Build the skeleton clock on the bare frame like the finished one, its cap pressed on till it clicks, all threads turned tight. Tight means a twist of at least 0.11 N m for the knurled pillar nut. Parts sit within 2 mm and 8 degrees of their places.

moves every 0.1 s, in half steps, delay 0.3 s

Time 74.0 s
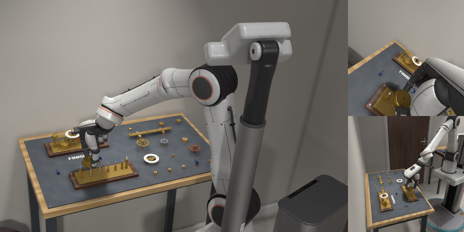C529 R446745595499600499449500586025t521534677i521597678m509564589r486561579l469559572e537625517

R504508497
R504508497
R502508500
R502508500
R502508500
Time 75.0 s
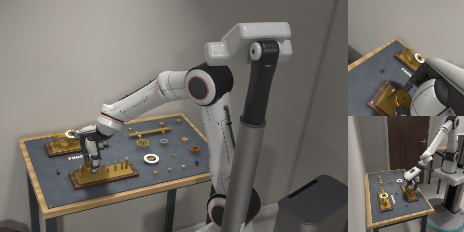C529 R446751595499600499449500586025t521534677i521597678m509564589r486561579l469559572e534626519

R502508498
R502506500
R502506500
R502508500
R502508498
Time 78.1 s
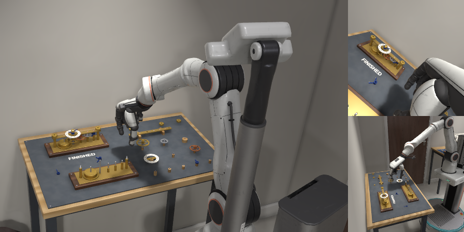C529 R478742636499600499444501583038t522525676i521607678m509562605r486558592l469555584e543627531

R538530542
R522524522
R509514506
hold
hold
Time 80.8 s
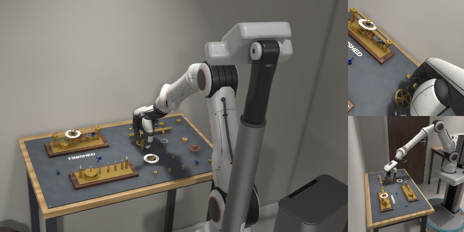C529 R491758650500600499443500582026t521533677i521600678m509561601r486557590l470556581e543635546

Rm500500496r500501496l500501497
Rm500500496r500501496l500501497
hold
Rm500501497r500501497l500501497
hold
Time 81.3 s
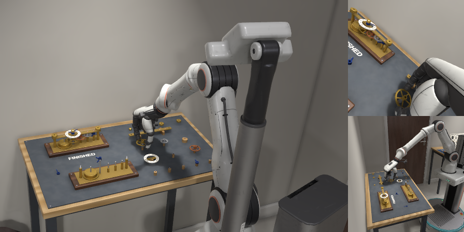C529 R491758650500600499443500582026t521533677i522600678m509561594r486558584l470558576e543635546

Rt501508498m500502498r499502498l500501498
hold
hold
R502490500m500501499r500502499
R502478500
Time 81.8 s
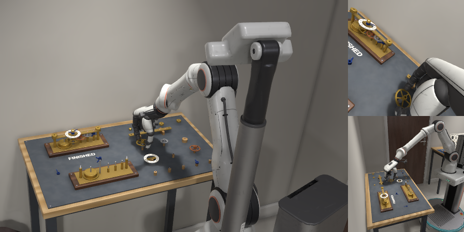C529 R491758650500600499443500582027t521533677i522600678m509563591r486559581l469559573e543635546

R502460498
R499450492
R481450471500502500500
R464458446500508500500
R450464428500510500500
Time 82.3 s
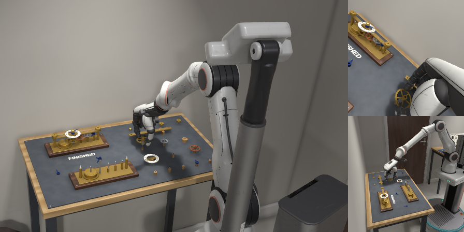C529 R491752650499600500443500582027t522534676i522600678m509564589r486561580l469559572e544633543

R445468420500512500500
R440472417500512500500
R440476417500512500500
R442480417500512500500
R440482415500512500500
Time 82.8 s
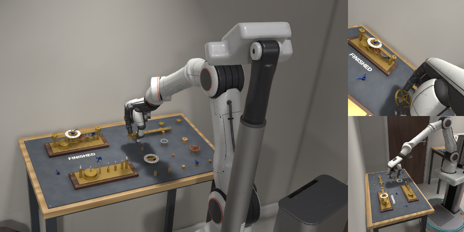C529 R481743636499600500449499586027t522534676i522600678m509564589r486561580l469559572e544627530

R442484417498512500500
R445490420498512500500
R448496428500510500500
R459504440500508500500
R472510456
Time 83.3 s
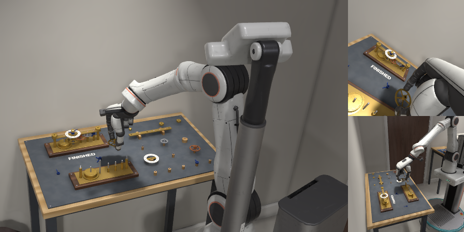C529 R463737612499600501460498592027t522534676i522600678m509564589r486561580l469559572e543623516

R483516475498502500500
R494512489
R499504496
hold
R502498500498500500500
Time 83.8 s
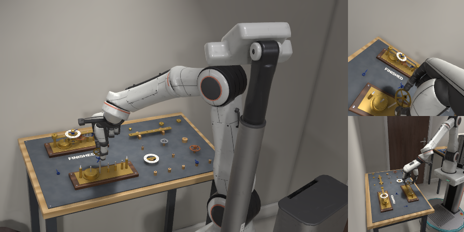C529 R454739600499600502465498594027t522534676i522600678m509564589r486561580l469559572e541623514

hold
hold
hold
R504502499
R504506497502500502500
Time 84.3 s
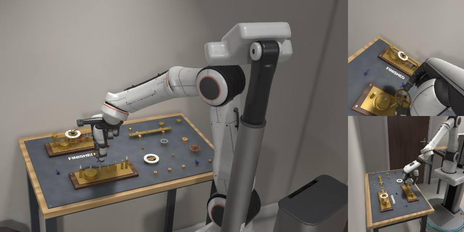C529 R454740599499600501465499594027t522534676i522600678m509564589r486561580l469559572e541623514

R504508497
R502508500502500500500
R502510500
R502510500
R504510499
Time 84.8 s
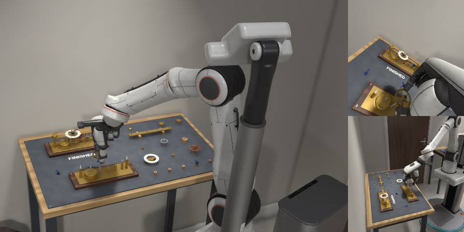C529 R454741599498600502465498594027t522534676i522600678m509564589r486561580l469559572e541623514

R502508500
R502508500
R502508500
R502508500
R502508500
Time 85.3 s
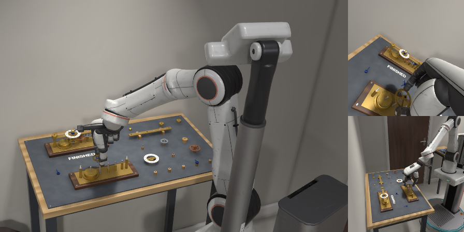C529 R454745599499600502465498594027t522534676i522600678m509564589r486561580l469559572e539624515

R502508500
R502510500
R502510500
R502508500
R502508500
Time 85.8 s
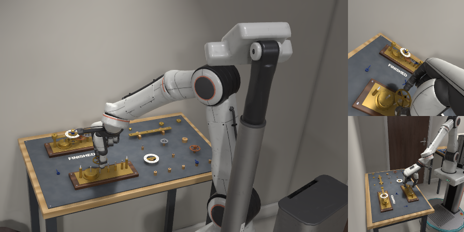C529 R454747599499600502465498594027t522534676i522600678m509564589r486561580l469559572e538624516

R502510500
R502510500
R502508500
R502510500
R502510500
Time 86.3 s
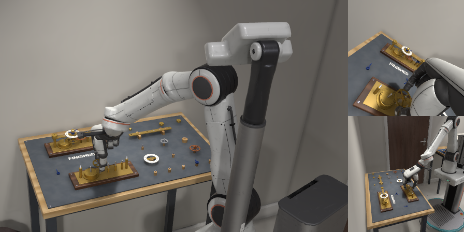C529 R454751599499600502465498594027t522533676i522600678m509564589r486561580l469559572e536625517

R502510500
R502508500
R500508500
R500508500
R502508500
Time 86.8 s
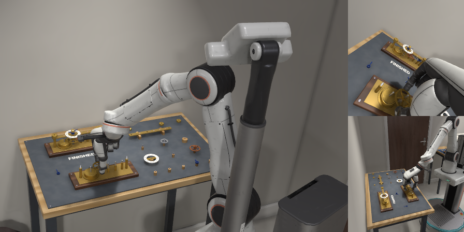C529 R454754599499600502465498594027t522534676i522600678m509564589r486561580l469559572e535625518

R502510500
R502508500
R502504500
R502500500
hold
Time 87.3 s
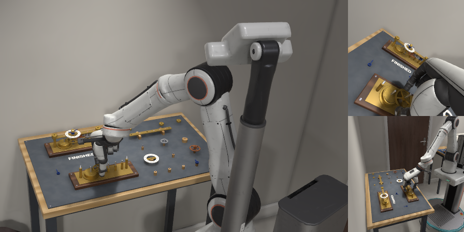C529 R454756599499600502465498594027t522533676i522600678m509564589r486561580l469559572e534626519

hold
Rt500504499i500496499
R502496500t500501500i500499500
R502490500t500499500i500501500
R502484500t500498500i500502500
R502478500t500498500i500502500
R502476500t500498500i500503500
R502482498t500495500i500505500m500498506r500500504l500500503
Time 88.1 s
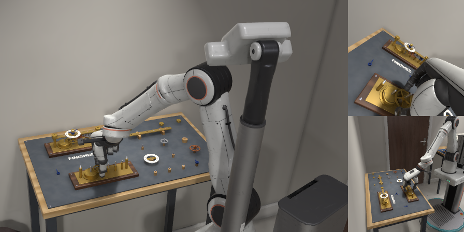C529 R454756599499600502465498594030t521532676i521601678m509564589r486561580l469559572e534626519

Rm500497510r500497508l501497507
Rm500497511r500498505l500498505
Rm500500509r500497507l501497507
Rm500501506r500498506l501499506
Rr500498506l501498504
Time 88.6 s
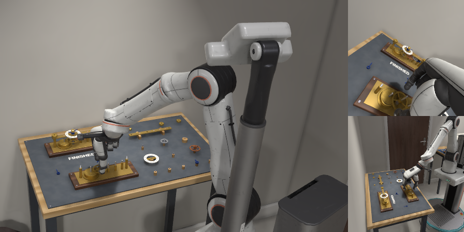C529 R454752599499600502465498594036t521527676i521607678m509561597r486559585l469557577e536625518

R502498502m500500502r500500503l501500502
R504498501r500500502
hold
Rl500500501
hold
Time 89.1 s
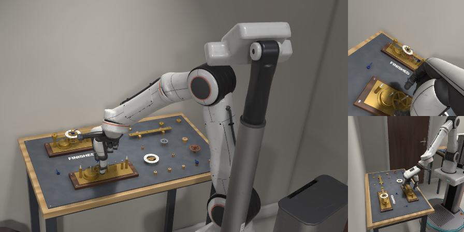C529 R454752599499600502465498594037t521526676i521607678m509562605r486557593l470555584e536625518

hold
Rt500498501i500502501
Rt500490502i500512502
Rt500476502i500522502
Rt500470500i500533498
Rt500471497i500529496
Rt500481496
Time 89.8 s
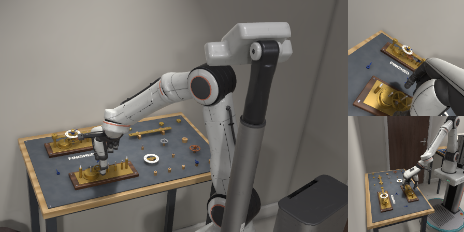C529 R454752599499600502465498594048t521520678i521615680m509561605r486557594l470555585e536625518

hold
Rt500496499
hold
hold
R509498503t500512502i500495502
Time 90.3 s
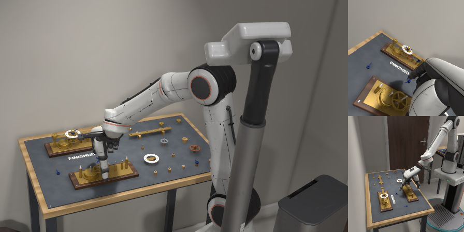C529 R454752599499600502465498594099t521485675i521649676m509561605r486557594l470555585e536625518

R516498507t500517502i500489502
R527498513t500515501i500489502
R538498522t500510499i500490500
R552496529t500510500i500489500
R563496533t500512500i500490500
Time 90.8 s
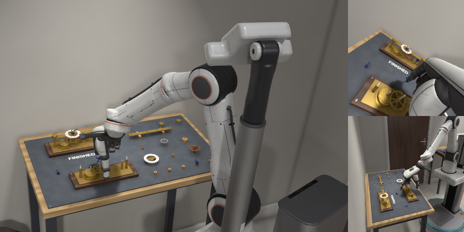C529 R457752601499600502465498594079t521500677i521638678m509561605r486557594l470555585e537625518

R570496536t500514500i500489500
R572498540i500489500
R575498541498500498500t500508497i500489500
R575496541t500508492i500489494
R575496541t500509484i500489487
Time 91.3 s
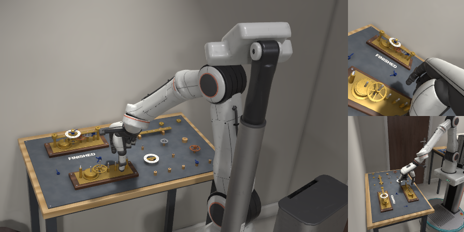C529 R473752610498600502465498594053t521517677i521621678m509561605r486557594l470555585e543623518

R574498539t501507485i502488479
R574498539t500502492i502490485
R572498540t501506493i502490492
R570498540t502511495i501490499
R568500539t502511496i501495500
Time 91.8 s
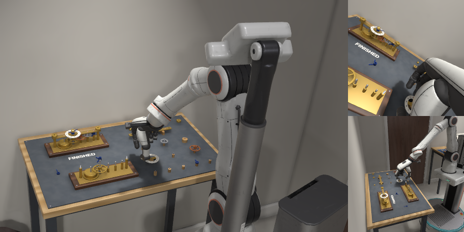C529 R491752620499600501465499594031t522529660i523602660m509561605r486557594l470555585e548623520

R570500538500500498500i501495500
R572500538t500504500i500496500
R572500538t500501500i500496500
R574502539t500501500
R572504540500500500500t500502500
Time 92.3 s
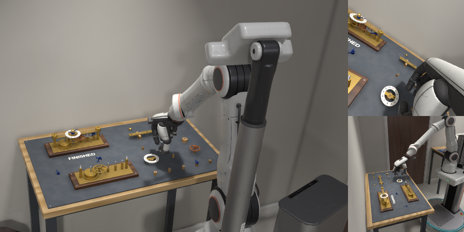C529 R511752632499600500465500594013t524541655i525590657m509561605r486557594l470555585e552624525

R575506541t500500499i500498499m500500499r500500499l501500499
R574508539t501503498i501496498m500500496r500500496l501500496
R572508538t500500499i500499499m500501500r499500500l501500500
R563508533t500501500i500501500r500500502l500500501
R554512529500500498500
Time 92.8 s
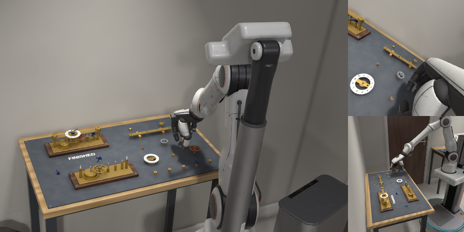C529 R531753644499600499465500594010t524543654i525587656m509561604r486557592l470555583e557626533

R538514520t500501501r500500501
R524514512
R515510505
hold
hold
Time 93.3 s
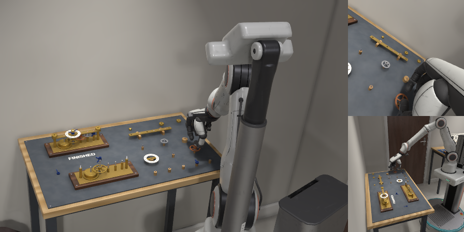C529 R544757651499600499465501594010t524544654i525588656m509562605r486557594l470555584e560629539

hold
hold
hold
R498498498
hold
hold
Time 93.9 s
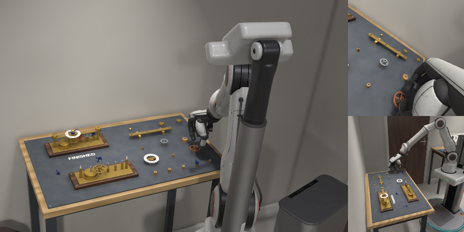C529 R545758652499600499465501594009t524545655i525588656m509562605r486557594l470555584e561630541

R500500498
R499508496
R499516496
R500516498
R500512498
R500506498
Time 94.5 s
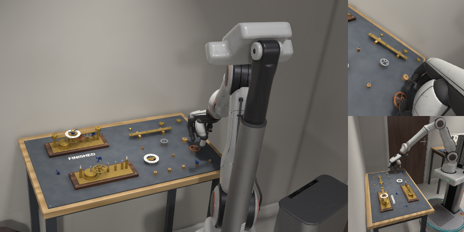C529 R545759651500600499465501594009t524545655i525588656m509562605r486557594l470555584e560631542

hold
R502498498
hold
Rt500503500i500498501
Rt500505500i500496501
